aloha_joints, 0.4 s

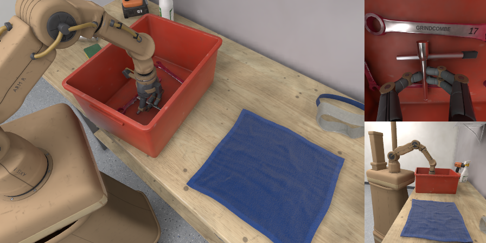R joints -20 55 86 -12 45 -23, 400 123 874, 0 0 -100, 86 50 0, 4, tips 0 -11 108, 10 7 109, -10 8 109. Torso joints 499. Camera 278 -329 1448, 25 50 -83, 88 -48 -2
[-0.341, 0.960, 1.498, -0.203, 0.794, -0.397, 0.04, 0.000, -0.011, 0.108, 0.010, 0.007, 0.109, -0.010, 0.008, 0.109, 0.499]

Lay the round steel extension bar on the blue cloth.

[-0.378, 0.838, 1.484, -0.253, 0.954, -0.449, 0.00, 0.000, 0.001, 0.101, 0.010, -0.002, 0.105, -0.010, -0.002, 0.104, 0.499]
